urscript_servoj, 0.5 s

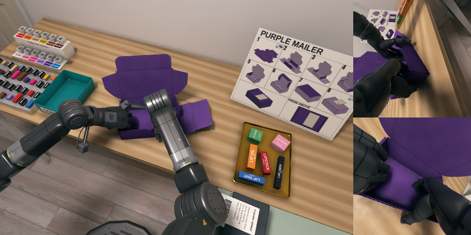R joints 49 12 -52 74 33 -78 26, 539 -46 29, -23 -7 -97, 93 29 -24, 87, tips 15 -3 125, 21 101 125, 3 98 125, -13 94 122, -28 95 107. L joints 23 18 -31 101 28 -66 -39, 496 89 29, 39 18 -91, -41 91 0, 11, tips 15 -37 124, 21 -63 125, 4 -62 125, -13 -61 121, -27 -62 110. Torso joints 335. Base. Camera 132 -253 754, 54 18 -83, 34 -94 2
servoj([0.8591, 0.2058, -0.9035, 1.2872, 0.5701, -1.3694, 0.4571]) # right
rq_move(23) # right
set_thumb([0.015, -0.003, 0.125]) # right
set_index([0.021, 0.101, 0.125]) # right
set_middle([0.003, 0.098, 0.125]) # right
set_ring([-0.013, 0.094, 0.122]) # right
set_little([-0.028, 0.095, 0.107]) # right
servoj([0.3963, 0.3163, -0.5497, 1.7578, 0.4935, -1.1463, -0.6778]) # left
rq_move(226) # left
set_thumb([0.015, -0.037, 0.124]) # left
set_index([0.021, -0.063, 0.125]) # left
set_middle([0.004, -0.062, 0.125]) # left
set_ring([-0.013, -0.061, 0.121]) # left
set_little([-0.027, -0.062, 0.110]) # left
set_torso([0.335])
set_base([0.000, 0.000, 0.0000])

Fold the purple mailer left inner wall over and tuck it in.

servoj([0.8548, 0.2018, -0.9077, 1.2653, 0.5815, -1.3777, 0.4483]) # right
rq_move(62) # right
set_thumb([0.015, 0.002, 0.126]) # right
set_index([0.021, 0.098, 0.126]) # right
set_middle([0.004, 0.095, 0.126]) # right
servoj([0.3972, 0.3143, -0.5500, 1.7606, 0.4929, -1.1473, -0.6750]) # left
rq_move(255) # left
set_thumb([0.019, -0.067, 0.109]) # left
set_index([0.020, -0.049, 0.120]) # left
set_middle([0.005, -0.053, 0.121]) # left
set_ring([-0.012, -0.054, 0.120]) # left
set_little([-0.027, -0.061, 0.110]) # left
set_base([0.000, 0.000, -0.0002])
